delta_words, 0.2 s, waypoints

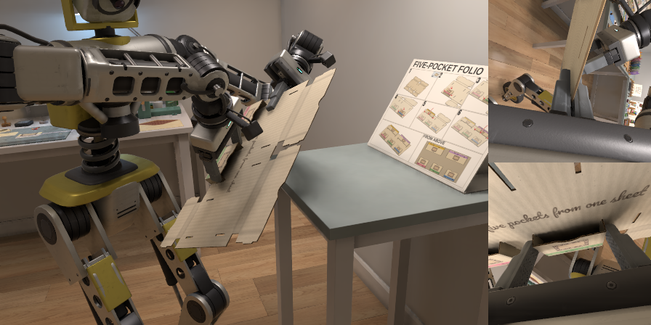R -50 242 741, 8 82 56, -45 53 -72, 86. L 54 164 828, -45 53 -71, -65 -75 -15, 1. Camera 1191, -2 33 95, 100 6 0

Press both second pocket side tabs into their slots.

R left 1 up 1 near 1 close 6 L up 1 near 1 tipleft 1 close 1
